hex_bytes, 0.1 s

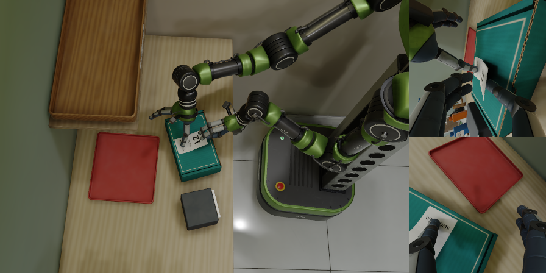R -42 1515 617, -49 84 -25, -73 -24 63, 126, tips 0 -75 146, 12 74 147, -12 74 147. L 88 1508 594, -87 42 -26, 40 91 12, 20, tips 0 21 146, 12 -16 147, -12 -16 147. Base. Camera 2468, 5 93 36, 100 -6 0

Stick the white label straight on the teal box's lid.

8008008008008008000008008008008008008008008008007F58017FD800800800DA4800800800800800800800800800800800800
